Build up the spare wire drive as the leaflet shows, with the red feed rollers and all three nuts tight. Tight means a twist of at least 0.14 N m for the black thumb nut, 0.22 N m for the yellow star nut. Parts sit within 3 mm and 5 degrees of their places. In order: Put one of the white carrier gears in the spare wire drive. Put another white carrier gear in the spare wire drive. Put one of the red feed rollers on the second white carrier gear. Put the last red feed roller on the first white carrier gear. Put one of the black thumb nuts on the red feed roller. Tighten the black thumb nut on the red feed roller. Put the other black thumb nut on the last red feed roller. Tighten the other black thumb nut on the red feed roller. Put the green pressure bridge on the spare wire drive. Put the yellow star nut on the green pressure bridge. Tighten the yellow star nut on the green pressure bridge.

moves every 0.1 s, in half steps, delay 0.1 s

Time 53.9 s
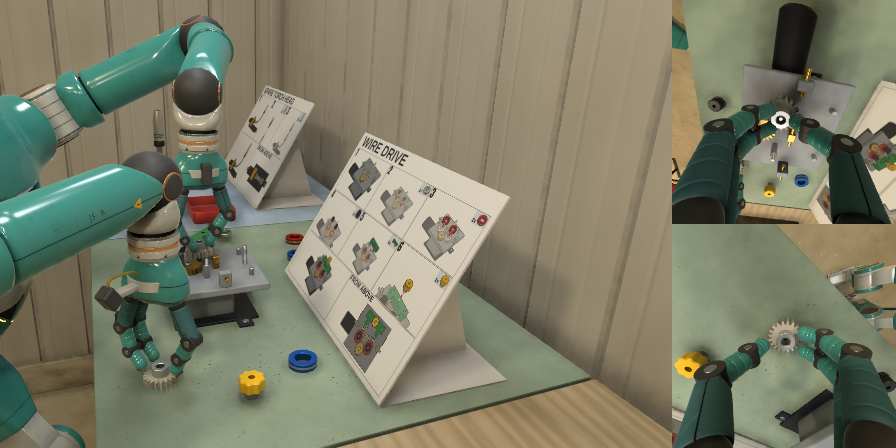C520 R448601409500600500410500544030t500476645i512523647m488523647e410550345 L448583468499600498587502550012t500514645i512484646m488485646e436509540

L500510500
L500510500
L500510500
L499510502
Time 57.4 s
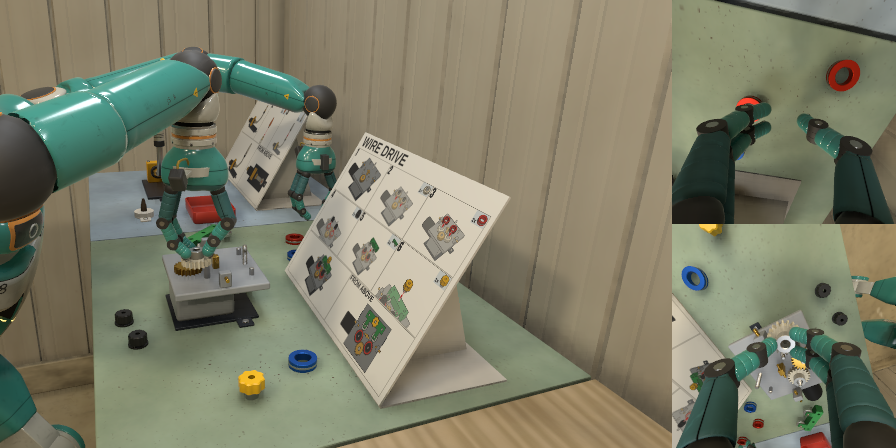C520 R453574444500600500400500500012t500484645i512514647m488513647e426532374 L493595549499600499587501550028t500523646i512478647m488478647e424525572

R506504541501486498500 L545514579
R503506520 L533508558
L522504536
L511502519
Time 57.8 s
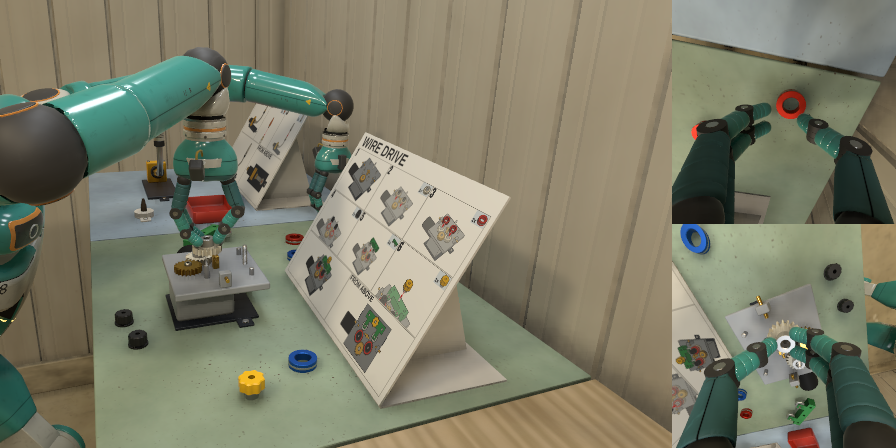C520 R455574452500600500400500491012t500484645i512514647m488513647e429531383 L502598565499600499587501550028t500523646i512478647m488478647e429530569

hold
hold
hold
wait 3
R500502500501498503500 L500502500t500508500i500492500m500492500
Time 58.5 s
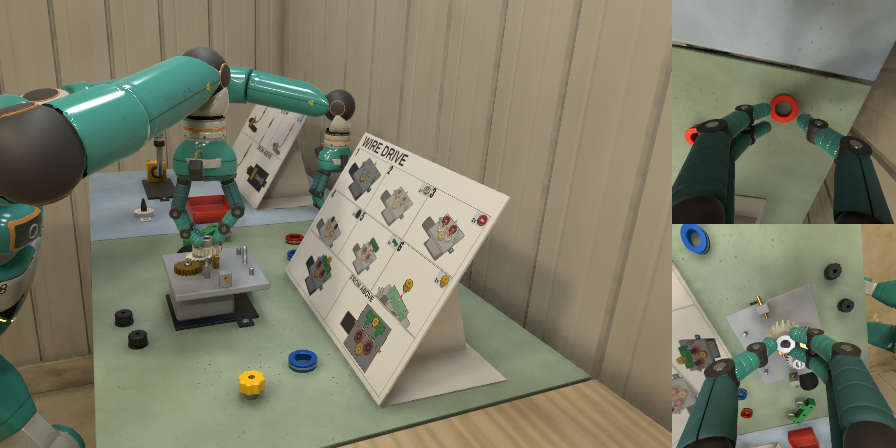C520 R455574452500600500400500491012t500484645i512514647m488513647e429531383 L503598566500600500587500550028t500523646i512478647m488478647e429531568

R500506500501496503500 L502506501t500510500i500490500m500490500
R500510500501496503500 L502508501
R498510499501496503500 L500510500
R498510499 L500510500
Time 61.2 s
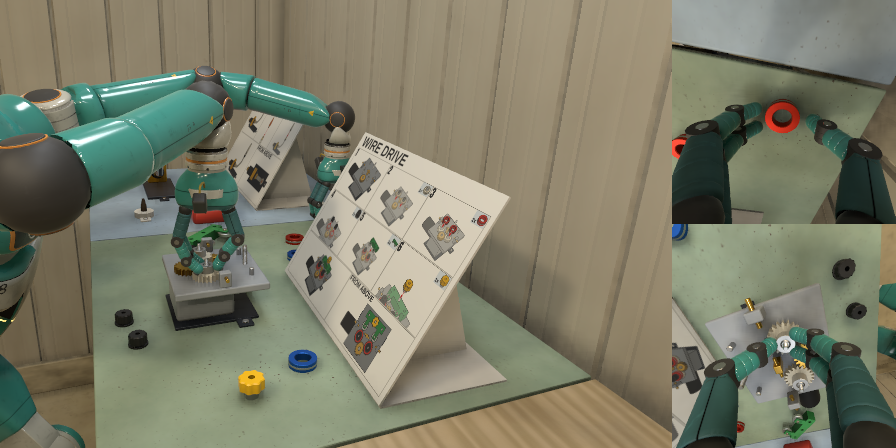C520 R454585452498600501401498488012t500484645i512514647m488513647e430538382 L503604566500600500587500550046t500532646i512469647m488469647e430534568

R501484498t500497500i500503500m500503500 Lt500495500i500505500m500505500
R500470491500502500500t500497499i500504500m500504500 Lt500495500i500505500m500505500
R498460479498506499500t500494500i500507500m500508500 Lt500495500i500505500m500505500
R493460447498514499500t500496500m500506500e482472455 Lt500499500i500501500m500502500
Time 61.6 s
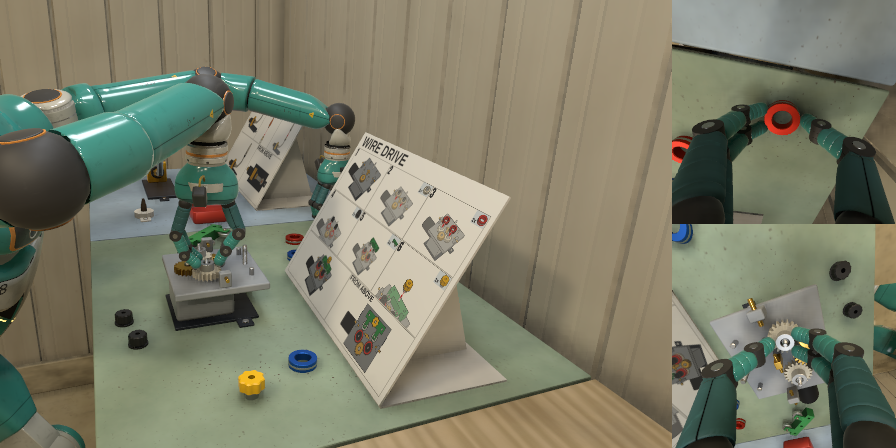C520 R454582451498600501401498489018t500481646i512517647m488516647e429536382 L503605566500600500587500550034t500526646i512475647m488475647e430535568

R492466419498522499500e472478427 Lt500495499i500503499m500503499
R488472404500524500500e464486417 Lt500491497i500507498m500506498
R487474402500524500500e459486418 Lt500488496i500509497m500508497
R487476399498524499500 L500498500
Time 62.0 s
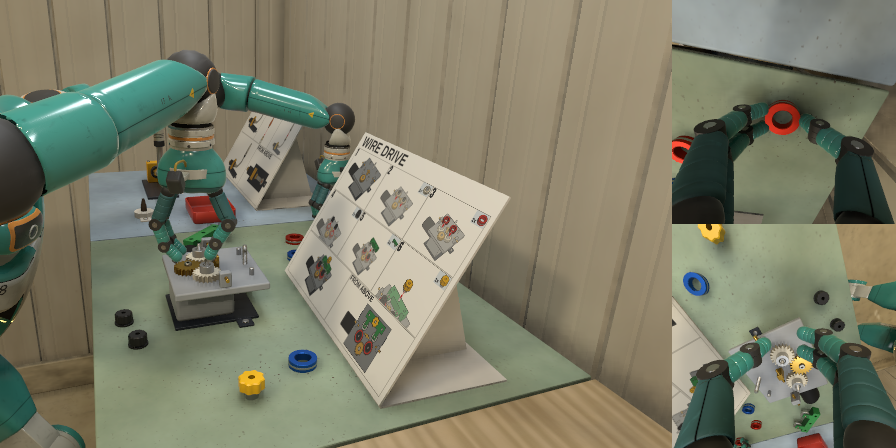C520 R452574435499600500400499503028t500477646i512522647m488522647e424531368 L503605566500600500587500550032t500525646i512476647m488476647e430535568

R487478399498526499500 L500492500t500488497i500510498m500509498
R487480403500524500500 L498480495
R488486409499522502500 L494472486
R493492431499516502500 L485468463
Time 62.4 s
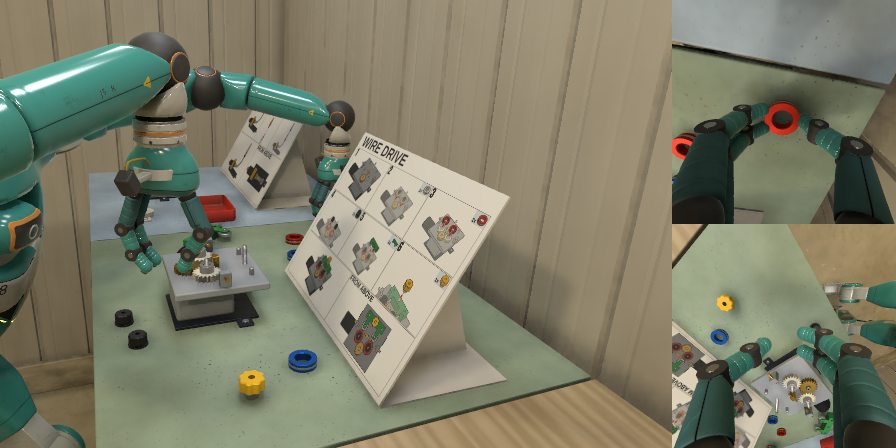C520 R449569413500600500402500522028t500477646i512522647m488522647e412529351 L503603566500600500587500550030t500524646i512476647m488477647e430534568

R495496457498510499500e471492474 L475466438e479464510
R498498479498506499500 L466464417502500501500
L461460406
L459464400500500500500
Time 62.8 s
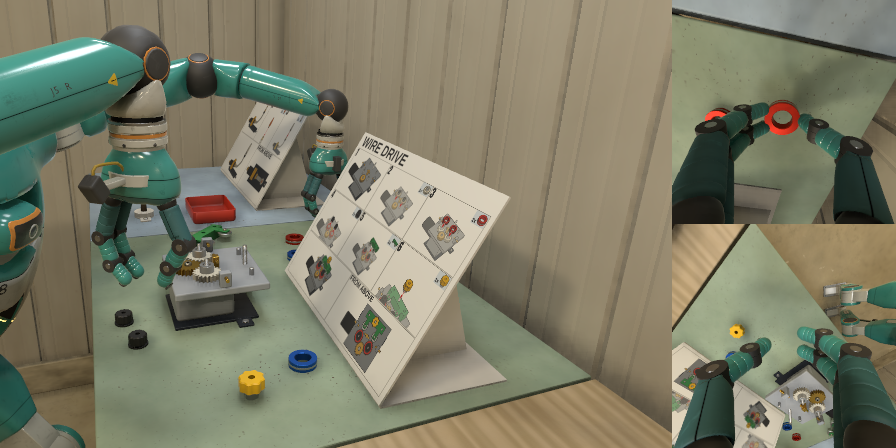C520 R447567402500600500405500530028t500477646i512522647m488522647e405528344 L498596553500600500587500550030t500524646i512476647m488477647e426527570

L458466398
R500500500 L458466398
L458466398e506472479
L456470397
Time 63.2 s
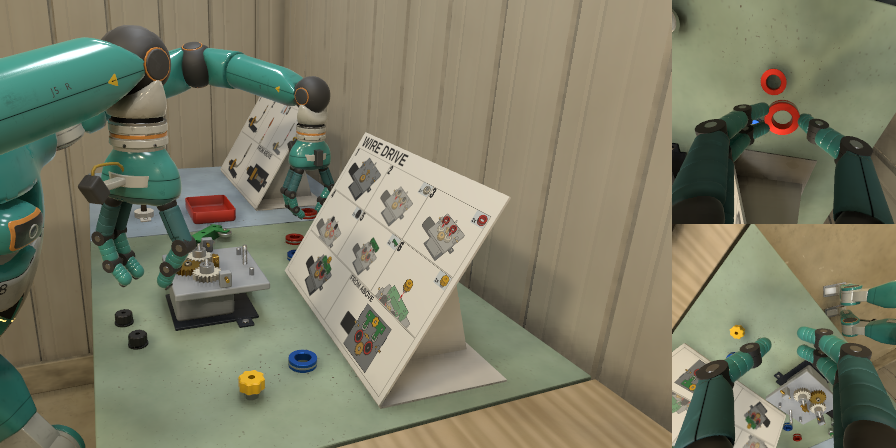C520 R448567402500600500405500531028t500477646i512522647m488522647e405528344 L488588531500600501587499550030t500524646i512476647m488477647e425522569

L457472395
L457472395
L456474397
L457478395e522476448
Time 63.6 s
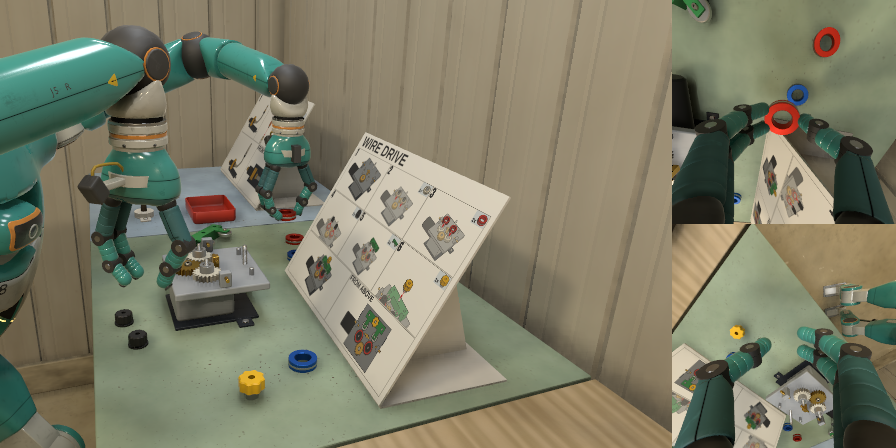C520 R448568402500600500405500531028t500477646i512522647m488522647e405528344 L478582508500600501587500550030t500524646i512476647m488477647e428516562

L455480394e521472441
L455482394
L455484394
L455490394
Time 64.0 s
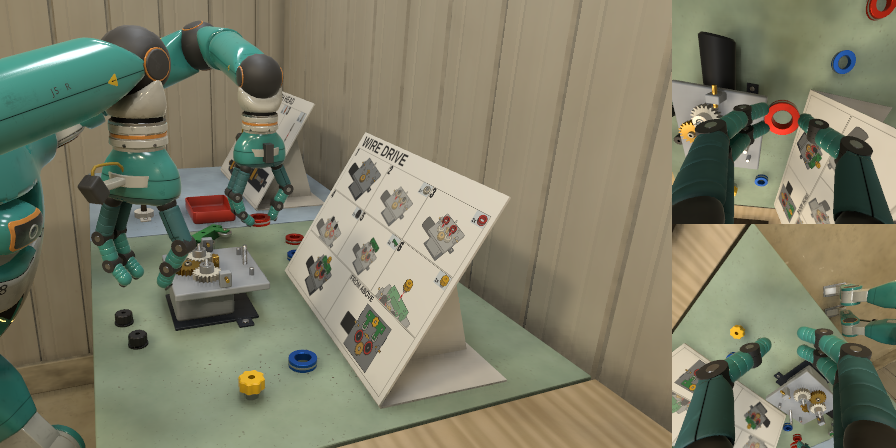C520 R448567402500600500405500531028t500477646i512522647m488522647e405528344 L468577485500600501587500550030t500524646i512476647m488477647e433511549

L457496395
L461504401
L463508414e510490429
L472510436
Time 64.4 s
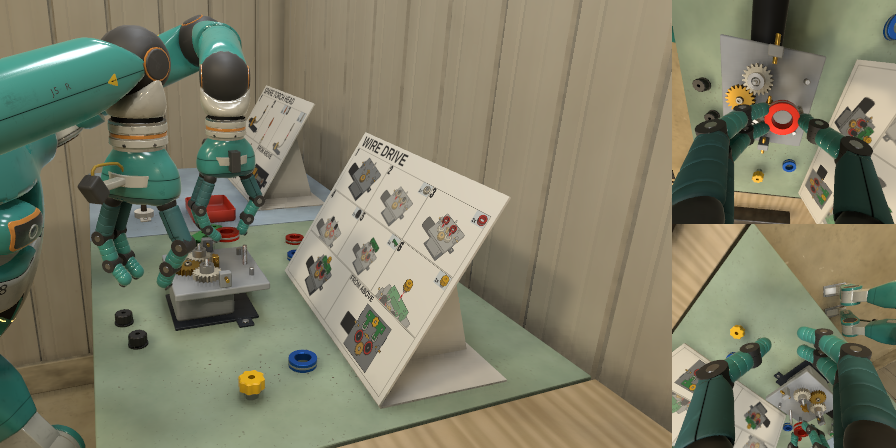C520 R448568402500600500405500531028t500477646i512522647m488522647e405528344 L458576462500600501587500550030t500524646i512476647m488477647e438509532

L482512460498500499500
L493510483
L497502496
hold
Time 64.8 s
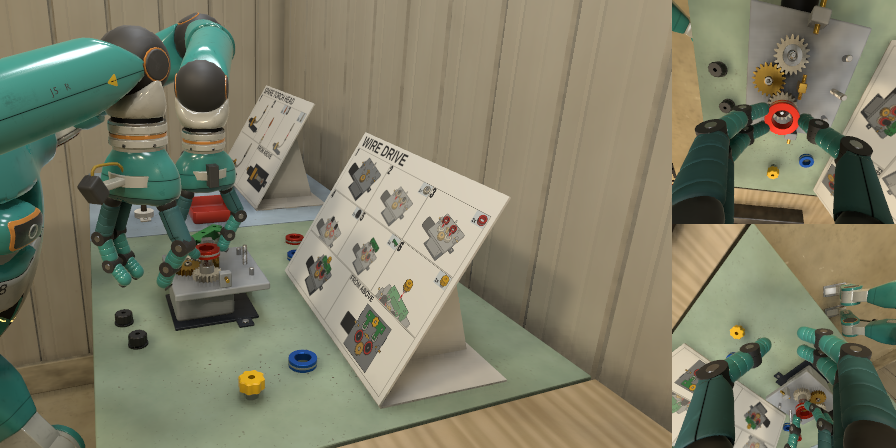C520 R448568402500600500405500531028t500477646i512522647m488522647e405528344 L454579452500600501587500550030t500524646i512476647m488477647e438508523

hold
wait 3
L500502500
L500506500501500503500
L500510500500500504500
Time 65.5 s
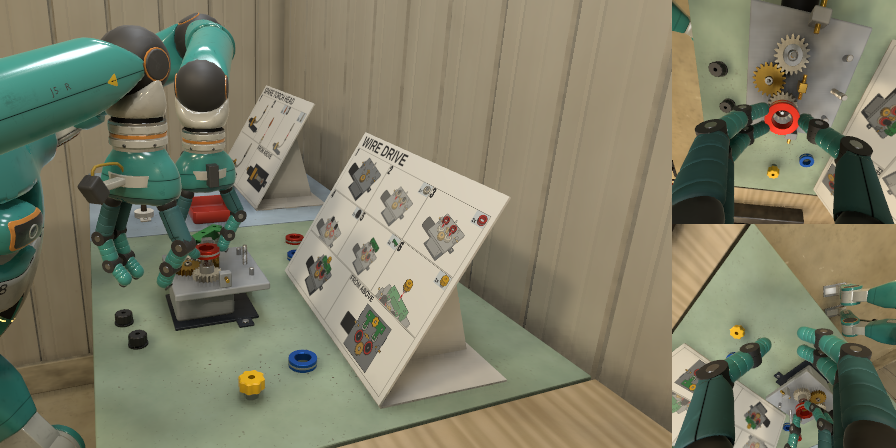C520 R448568402500600500405500531028t500477646i512522647m488522647e405528344 L454579452500600500587500550030t500524646i512476647m488477647e438508523

L500510500
L500508500
L500508500
L500510500
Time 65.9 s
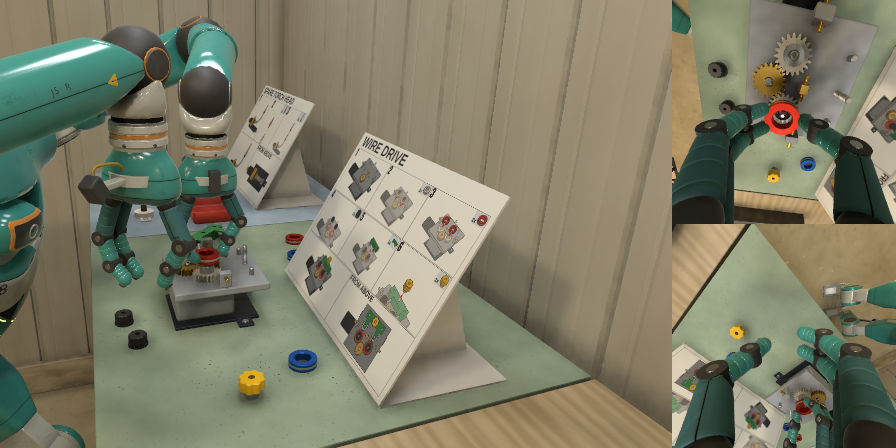C520 R448568402500600500405500531028t500477646i512522647m488522647e405528344 L454581452498600500587502550030t500524646i512476647m488477647e439509523

L500510500
L500510500
L500510500
L500510500
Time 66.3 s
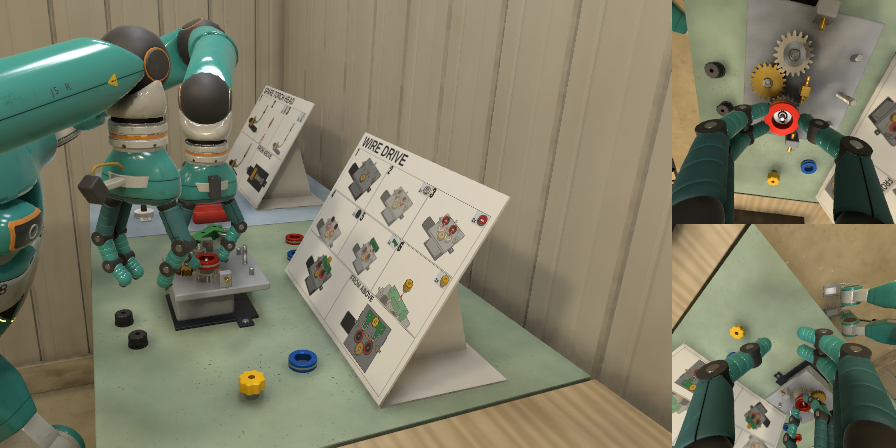C520 R448568402500600500405500531028t500477646i512522647m488522647e405528344 L454583452498600500587502550030t500524646i512476647m488477647e440510523

L500508500
L500508500
L500508500
L500506500
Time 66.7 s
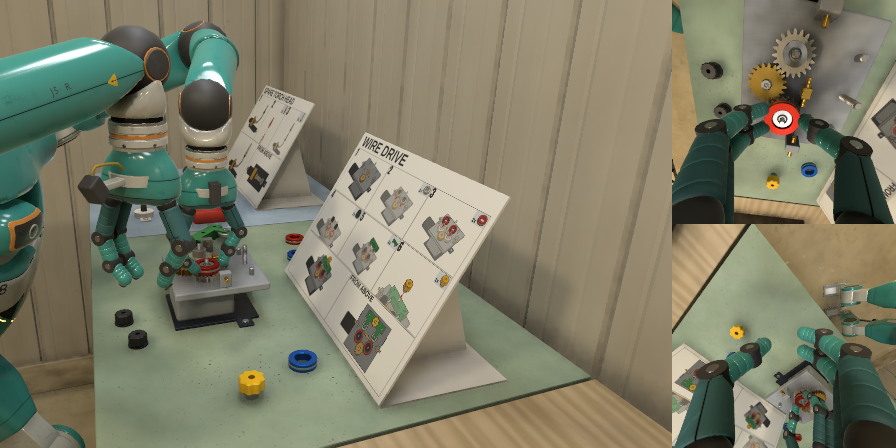C520 R448568402500600500405500531028t500477646i512522647m488522647e405528344 L454585452498600500587502550030t500524646i512476647m488477647e440511523

L500504500
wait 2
Lt500494498i500505498m500504499
L500500500t500501500i500501500m500501500
L500492500t500502500i500498500m500498500
R500500500 L500482500t500502500i500497500m500497500
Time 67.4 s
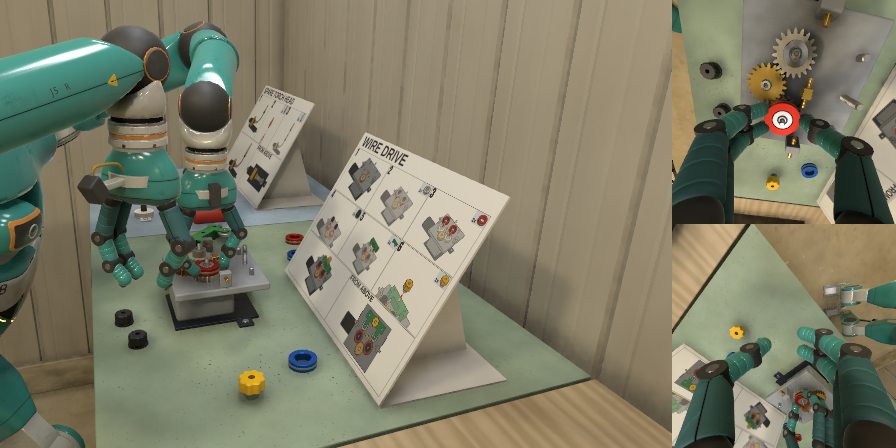C520 R448568402500600500405500531028t500477646i512522647m488522647e405528344 L454585452498600500587502550033t500525646i512475647m488476647e440512523

L502466505t500503500i500496500m500496500
L507458517t500504500i500496500m500496500
L517470549i500498500
L527486579
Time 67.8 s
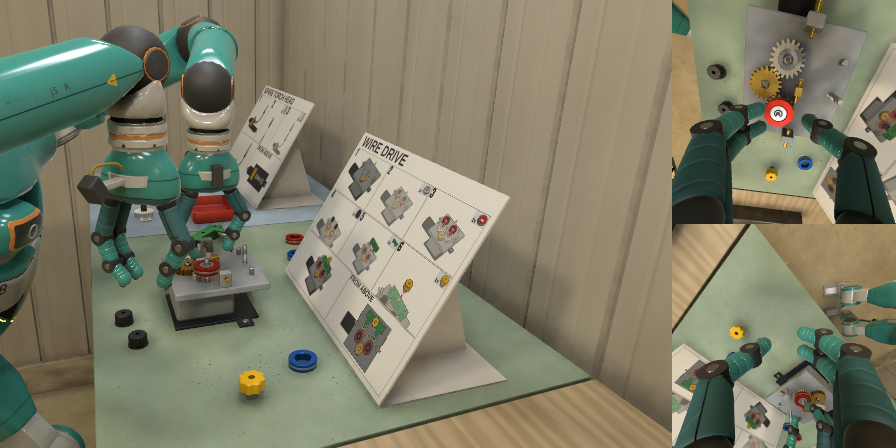C520 R447568402500600500405500531028t500477646i512522647m488522647e405528344 L455578455498600500587502550040t500529646i512472647m488472647e439509525

L533502602501500498500
L534514609e478508587
L535520612e476514582
L536522610e474522581
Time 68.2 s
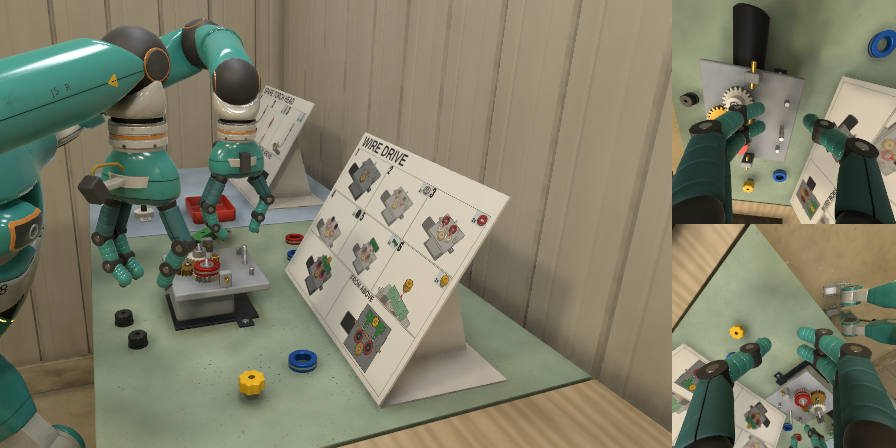C520 R448568402500600500405500531028t500477646i512522647m488522647e405528344 L462579477499600500587501550042t500530646i512471647m488471647e435510542

L537528613e471520575
L535532612e470522568
L536532610501500498500
L534534609
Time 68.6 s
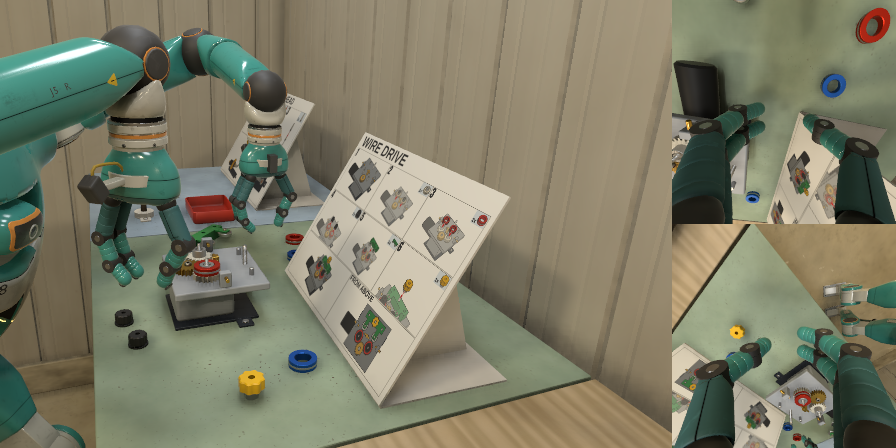C520 R448568402500600500405500531028t500477646i512522647m488522647e405528344 L470586502499600500587501550042t500530646i512471647m488471647e429515559

L535534608
L535536608
L530534599
L526530585e485512521
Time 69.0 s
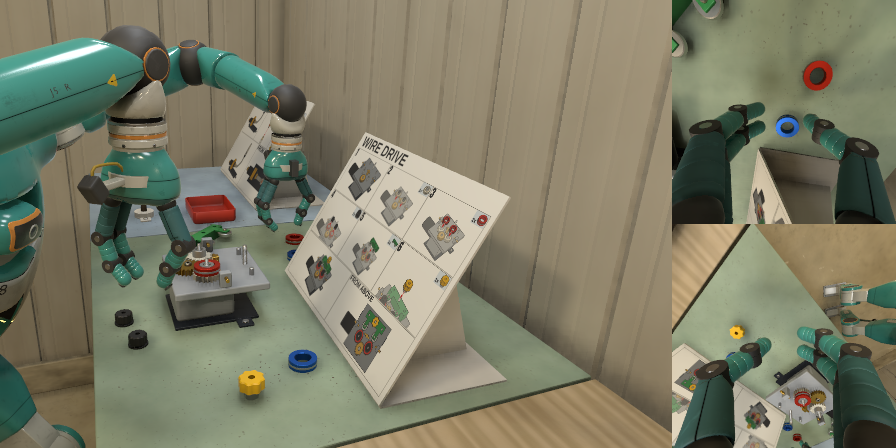C520 R448568402500600500405500531028t500477646i512522647m488522647e405529344 L478593526499600500587501550042t500530646i512471647m488471647e423521571

L520522562
L513516540
L506510519
hold
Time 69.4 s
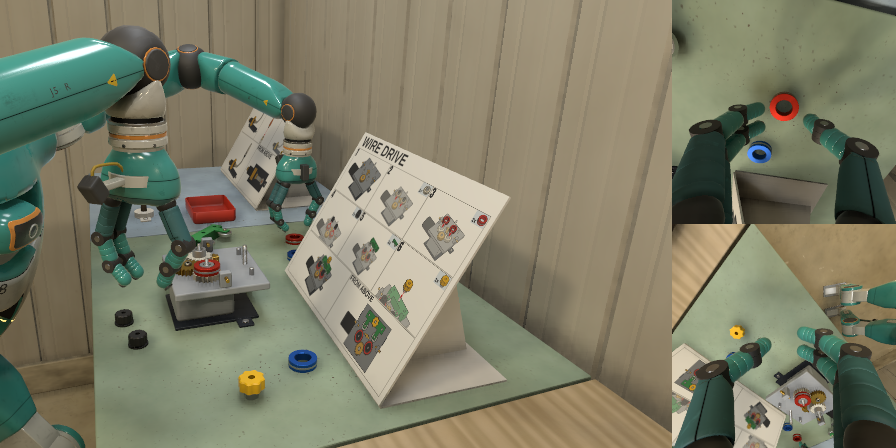C520 R448568402500600500405500531028t500477646i512522647m488522647e405528344 L482598538500600500587500550042t500530646i512471647m488471647e421524575

hold
hold
hold
L500508500t500503500i500497500m500497500
L500516500
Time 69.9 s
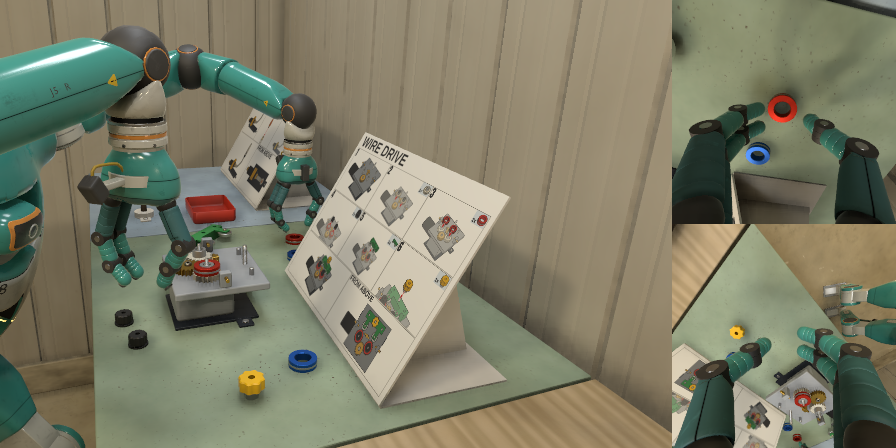C520 R447568402500600500405500531028t500477646i512522647m488522647e405528344 L482598538500600500587500550042t500530646i512471647m488471647e420524575

L500520500
L500520500
L500520500
L500518500
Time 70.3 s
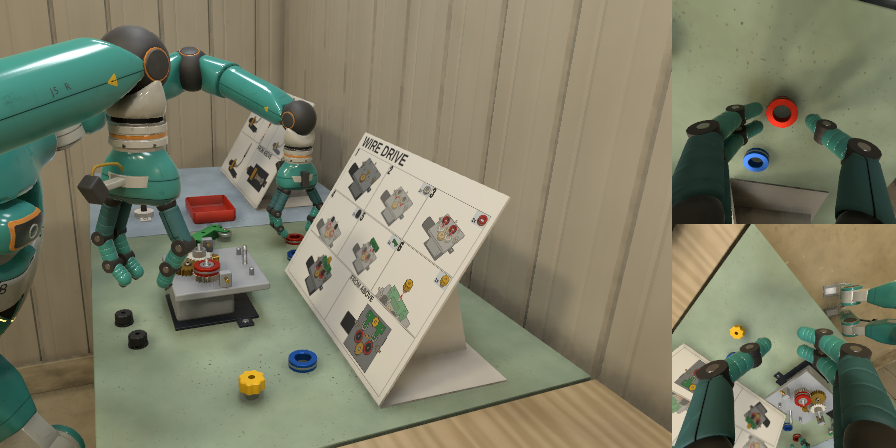C520 R448568402500600500405500531028t500477646i512522647m488522647e405528344 L482602538500600500587500550047t500533646i512469647m488469647e421525575

L500510500
hold
L500500500
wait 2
L500504500t500494500i500506500m500506500
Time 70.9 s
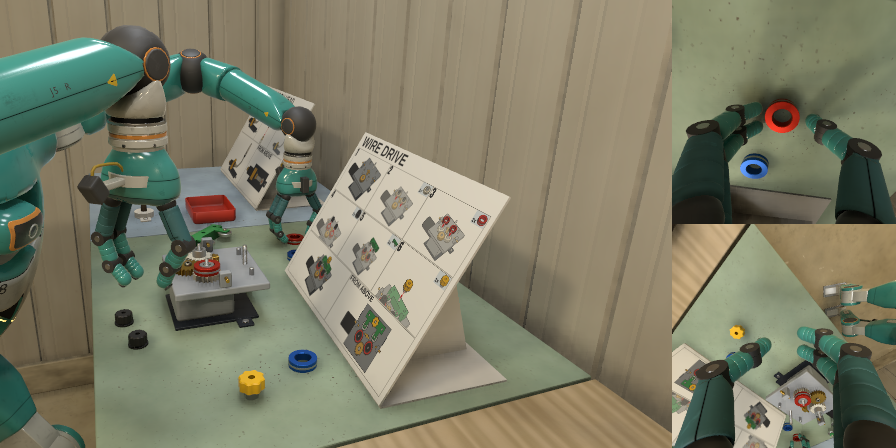C520 R447568402500600500405500531028t500477646i512522647m488522647e405528344 L482604538500600500587500550047t500533646i512468647m488469647e422526575

L500506500
Lt500494500i500506500
Lt500494500i500506500m500506500
Lt500494500i500506500m500506500
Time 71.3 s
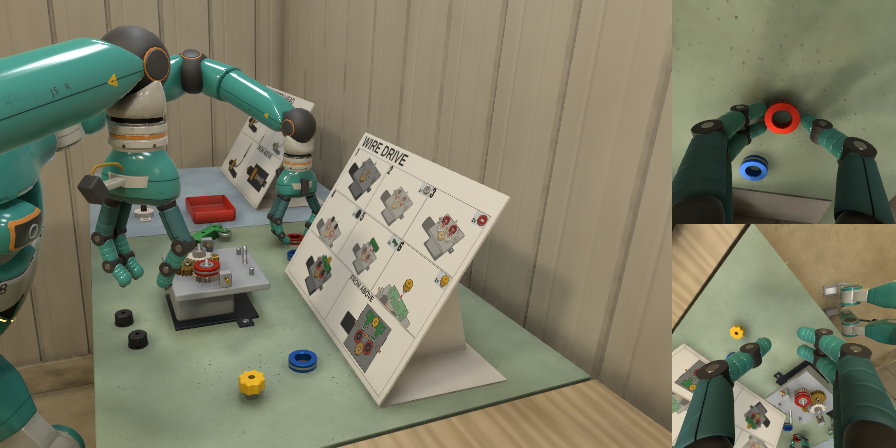C520 R448568402500600500405500531028t500477646i512522647m488522647e405528344 L482605538500600500587500550037t500527646i512474647m488474647e422526575

Lt500497500i500501500m500506500
Lt500496499i500504499m500502499
Lt500492497i500507498m500505498
Lt500488496i500510497m500508497
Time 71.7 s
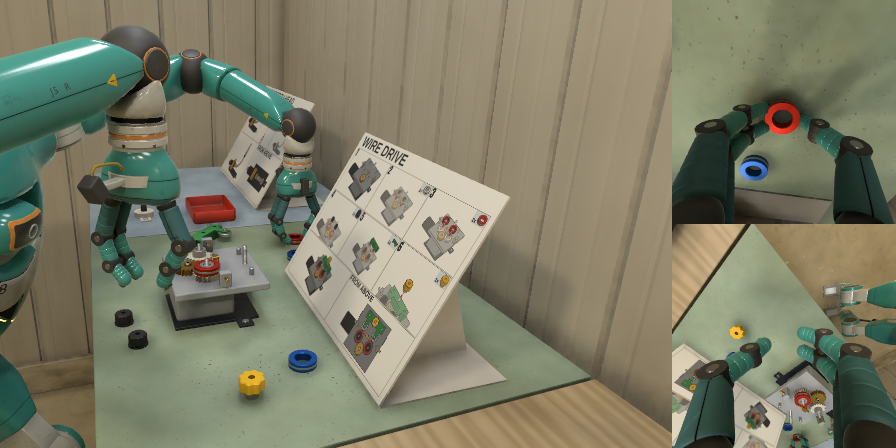C520 R447568402500600500405500531028t500477646i512522647m488522647e405528344 L482605538500600500587500550032t500525646i512475647m488476647e422526575

Lt500488496i500510497
L500498500t500488496i500511497m500509498
L500492500
L499480497
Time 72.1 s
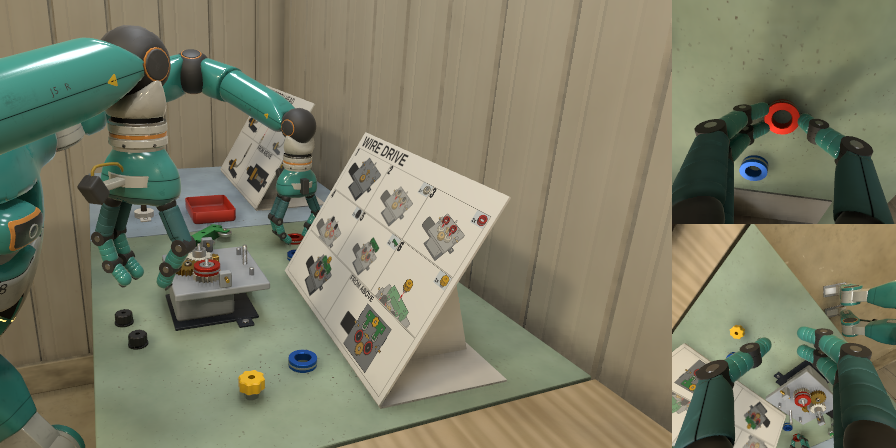C520 R448568402500600500405500531028t500477646i512522647m488522647e405528344 L482605538500600500587500550030t500524646i512476647m488477647e422526575

L495470488
L484462465
L474458442
L464456425e504472484
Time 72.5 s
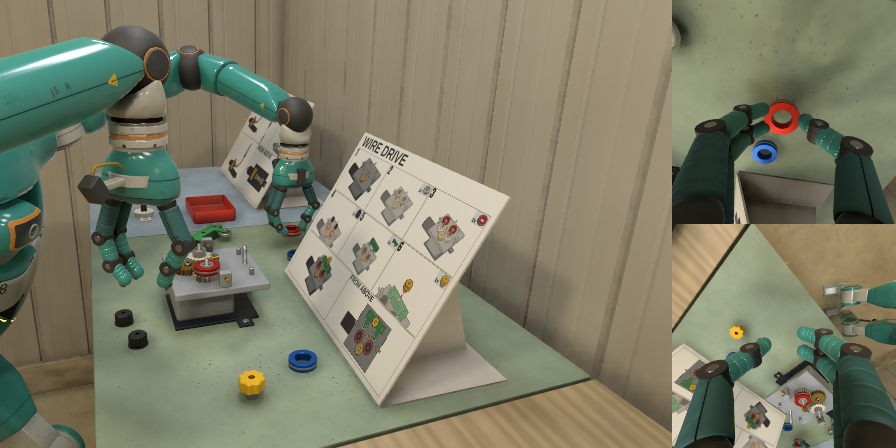C520 R448568402500600500405500531028t500477646i512522647m488522647e405528344 L480598533500600500587500550030t500524646i512476647m488477647e421524575

L460456416
L459456414
L460460412
L458462411
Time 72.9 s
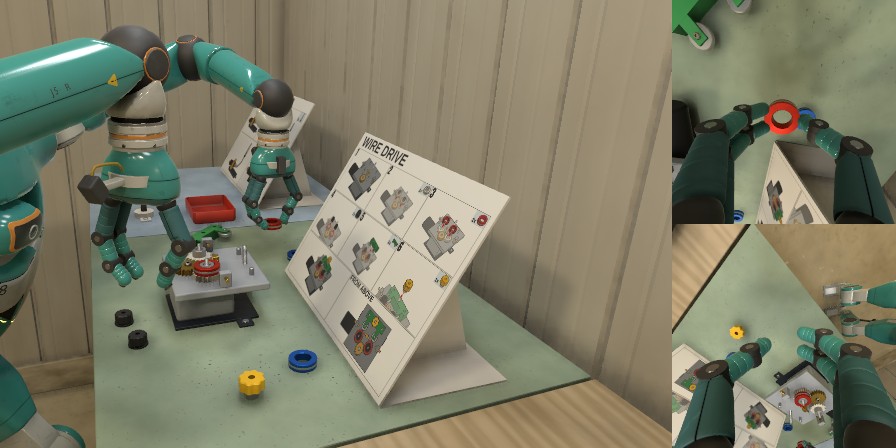C520 R447567402500600500405500531028t500477646i512522647m488522647e405529344 L471588515500600501587499550030t500524646i512476647m488477647e423519570

L456464410
L456466410e521472455
L456468410e522470448
L457474408e521470446
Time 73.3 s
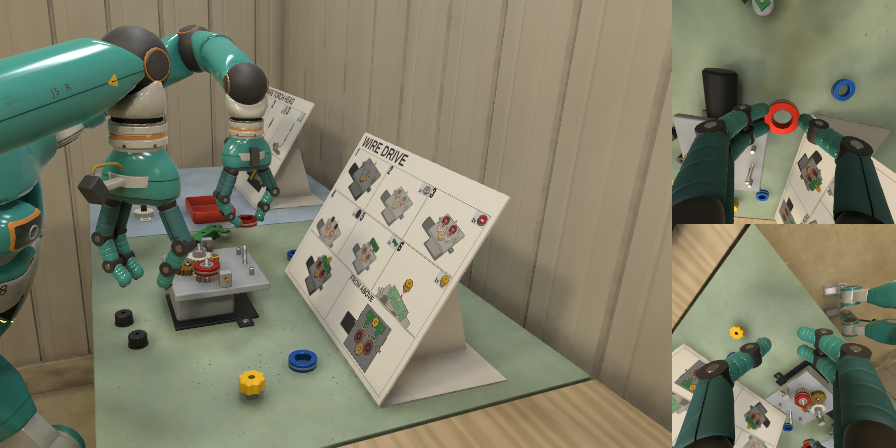C520 R448568402500600500405500531028t500477646i512522647m488522647e405529344 L461581495500600501587500550030t500524646i512476647m488477647e427513561

L457478408497500501500
L456486410
L460494416
L469502437
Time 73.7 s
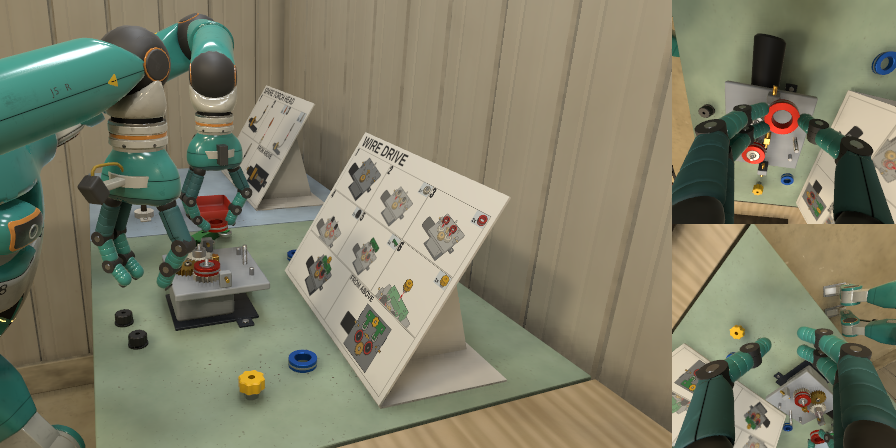C520 R448568402500600500405500531028t500477646i512522647m488522647e405528344 L451577475500600500587500550030t500524646i512476647m488477647e432508548

L480506460
L491504482
L498500495
hold
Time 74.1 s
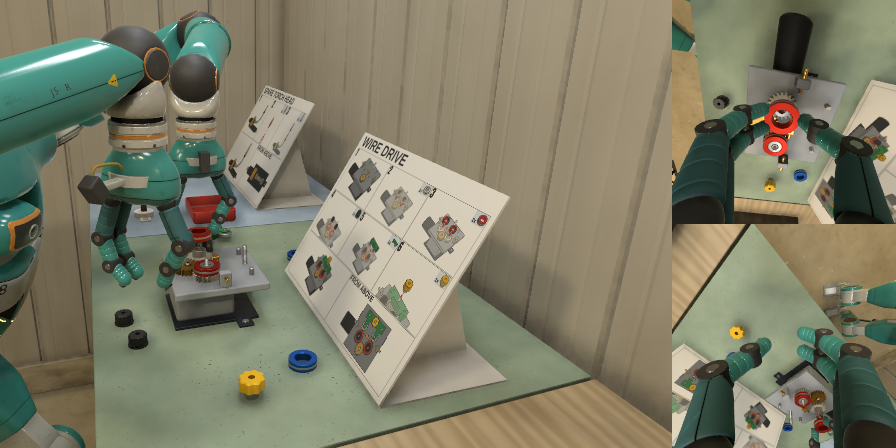C520 R448568402500600500405500531028t500477646i512522647m488522647e405528344 L447578468500600500587500550030t500524646i512476647m488477647e435507539

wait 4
L500502500
L503508499499500502500
L503510499
L500510500501500503500
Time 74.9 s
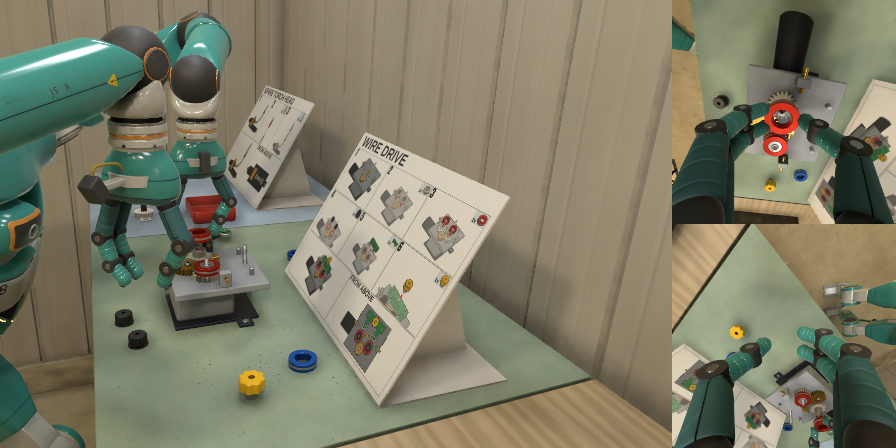C520 R447568402500600500405500531028t500477646i512522647m488522647e405528344 L448578467499600499587501550030t500524646i512476647m488477647e435507539

L500510500
L500510500
L500510500
L500510500
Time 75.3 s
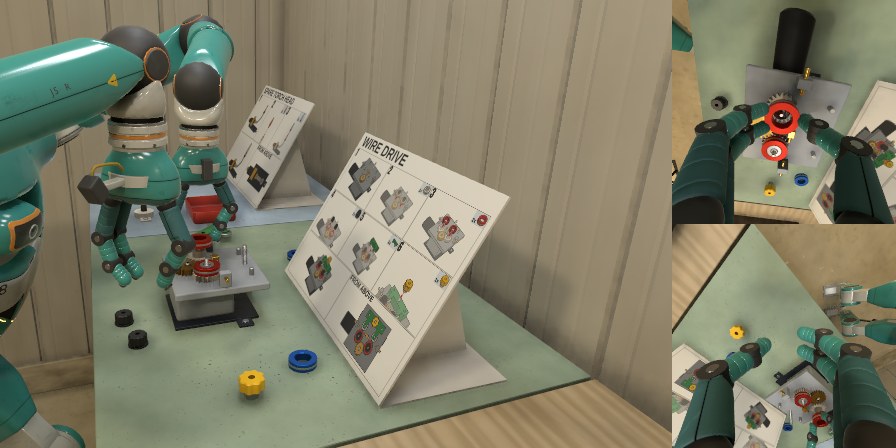C520 R448568402500600500405500531028t500477646i512522647m488522647e405528344 L448581467498600500587502550030t500524646i512476647m488477647e436509539

L500510500
L498512499
L498512499
L500510500
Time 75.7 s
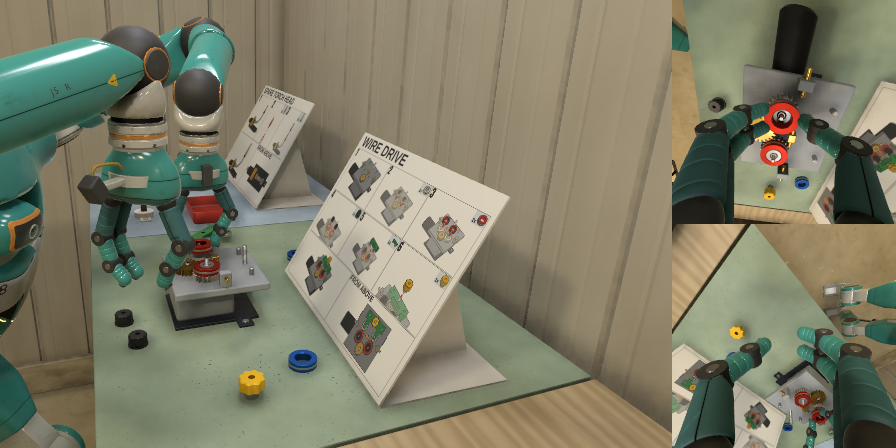C520 R448568402500600500405500531028t500477646i512522647m488522647e405528344 L448583467498600500587502550030t500524646i512476647m488477647e436510539

L500510500
L500510500
L500508500
hold
